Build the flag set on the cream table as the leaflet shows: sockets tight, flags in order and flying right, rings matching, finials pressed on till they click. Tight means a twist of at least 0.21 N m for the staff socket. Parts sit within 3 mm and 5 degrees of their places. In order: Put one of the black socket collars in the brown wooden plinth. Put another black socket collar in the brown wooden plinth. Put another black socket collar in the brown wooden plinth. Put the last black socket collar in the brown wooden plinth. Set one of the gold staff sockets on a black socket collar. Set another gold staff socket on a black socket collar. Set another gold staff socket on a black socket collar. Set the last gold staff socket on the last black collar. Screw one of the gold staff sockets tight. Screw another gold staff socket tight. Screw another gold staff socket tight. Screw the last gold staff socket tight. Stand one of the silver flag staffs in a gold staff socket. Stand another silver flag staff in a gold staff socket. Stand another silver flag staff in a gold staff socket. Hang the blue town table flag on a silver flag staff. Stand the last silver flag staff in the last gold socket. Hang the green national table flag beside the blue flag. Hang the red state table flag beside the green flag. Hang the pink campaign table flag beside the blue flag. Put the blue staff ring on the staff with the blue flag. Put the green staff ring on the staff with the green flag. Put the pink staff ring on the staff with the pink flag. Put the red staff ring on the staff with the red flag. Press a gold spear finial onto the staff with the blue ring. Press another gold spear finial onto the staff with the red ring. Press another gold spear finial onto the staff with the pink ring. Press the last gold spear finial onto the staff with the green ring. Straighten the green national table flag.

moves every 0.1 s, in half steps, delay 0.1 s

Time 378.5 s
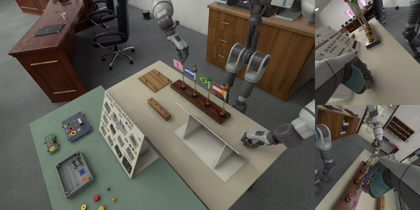C547 R519680518500600500560500420002t522549652i533571654m509571654e498604647 L603750385500600500578500438002t522455653i534436654m508430655e706627391

R500512500i498489496m499490495
R500514500
R500518500
R499520501
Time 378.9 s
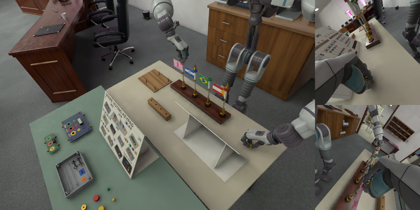C547 R519681517500600499560499420000t522549652i534570654m508570653e498605646 L603750385500600500578500438002t522455653i534436654m508430655e706627391

hold
hold
R500510503 L494486500
R500502503t501511495i499495498m500496498e499492499 L489472503
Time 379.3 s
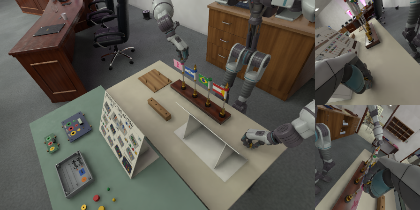C547 R519681517500600499559499420000t522549652i534569654m508570653e498605646 L603750385500600500578500438002t522455653i534436654m508430654e706627391

R499502501t500497499i500504500m501504500 L469450512
Rt499488501i501510500m501510501 L451436522t500490497i499503499e489480492
Rt499486502i500511501m501511502 L435428532t500489497m500507497e480480489
Ri500508501m500508502 L427430538t499490497m500506497
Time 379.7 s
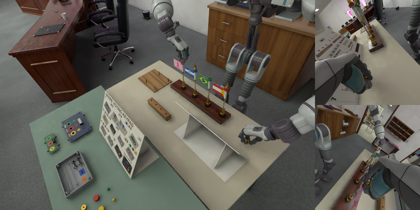C547 R519681517500600499560499420009t522545652i534574654m509574653e498604646 L598741387500600500578500438002t522455653i534436654m508430654e706623390

R500500500t500496501i499503501m500502501 L423434542
L420436542
Ri500499500 L421436544
R500498500 L424436546
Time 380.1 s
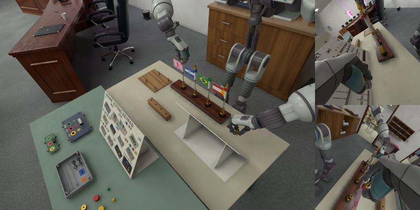C547 R519681518500600500560500420026t521535654i534582655m509581655e498604646 L582726396500600499578500438002t521455653i533435654m509429655e700622387

R500488500 L430434552e455492487
R501472501 L434434559e455488487
R501446501 L443432564
R500424500 L452432570
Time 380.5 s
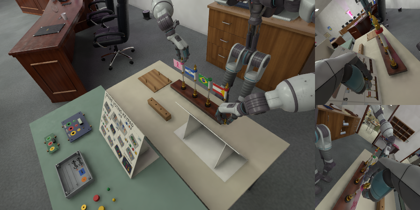C547 R519678518500600500560500420026t522535654i534581655m509581655e498603647 L566712406500600499579499438002t521455653i533435654m509429655e690620384

R500406500 L460432576
R500398500 L467434580503502500500
R500396500e501468501 L476434582e469484492
R500396500 L483436587t500490497m500507497
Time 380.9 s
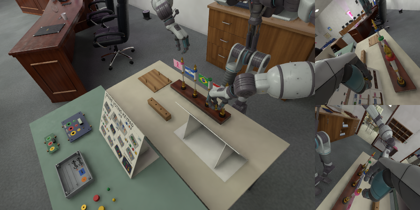C547 R519659518500600499559500420026t522535654i534581655m509581655e499599649 L557698422500600499578500438002t521455653i533435654m509429655e683619383

R500402500 L490436591t501489496
R500414500 L496438591t501487496i499504498m499508496
R500438500 L500440592t501486495i499505498m499509496
R501460499 L499444593t501485495m499510495
